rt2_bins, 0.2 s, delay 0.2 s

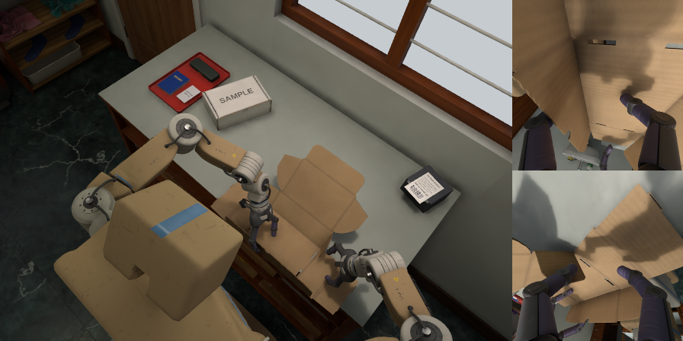R 420 -184 54, 2 42 -91, -78 -57 -28, 60, tips 0 -39 146, 0 38 147. L 355 20 29, -21 -40 -89, 97 1 -24, 69, tips 0 42 146, 0 -43 146. Base. Camera -29 -242 1227, 40 33 -85, 67 -74 2

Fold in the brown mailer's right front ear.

0 92 115 125 124 126 137 134 128 128 128 128 128 128 128 128 128 128 128 128 105 128 128 128 128 128 128 128 128 128
